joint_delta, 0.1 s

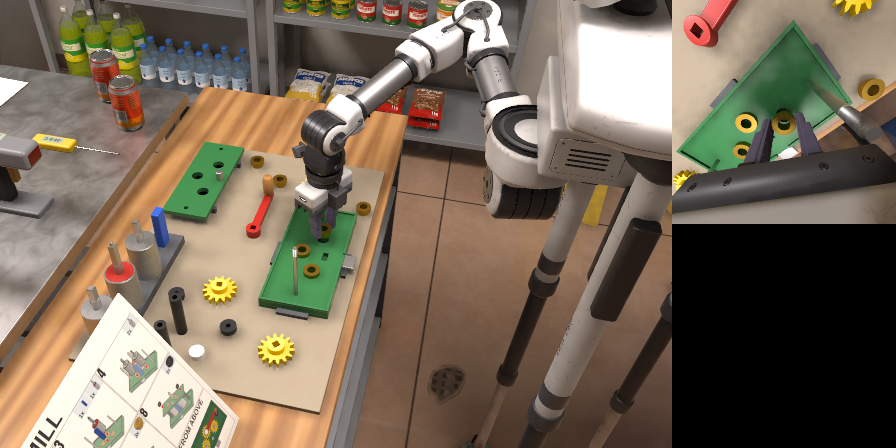R joints 78 105 -98 135 -85 74 85, 574 -72 63, 0 -1 -100, -50 -87 1, 31. Torso joints 676. Base. Camera 372 836 938, 14 -72 -68, -98 -22 3

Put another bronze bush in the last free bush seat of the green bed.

R499499497499497498505469
